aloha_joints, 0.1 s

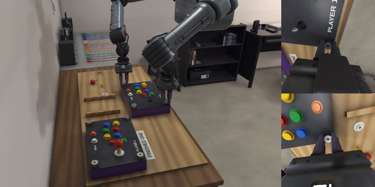R joints 82 33 -125 108 -53 -18 -108, 362 -177 80, 0 0 -100, 100 -1 0, 22. L joints 63 21 -116 123 -73 -41 99, 192 93 79, 1 0 -100, -100 5 -1, 22. Torso joints 709. Base. Camera 597 1168 720, -22 -86 -46, -97 25 0
[1.096, 0.366, -2.027, 2.142, -1.277, -0.714, 1.724, 0.24, 1.435, 0.570, -2.190, 1.887, -0.932, -0.310, -1.886, 0.24, 0.709, 0.000, 0.000, 0.000]

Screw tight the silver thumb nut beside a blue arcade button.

[1.114, 0.358, -2.047, 2.144, -1.257, -0.707, 1.520, 0.15, 1.408, 0.587, -2.150, 1.884, -0.959, -0.323, -1.691, 0.15, 0.709, 0.000, 0.000, 0.000]
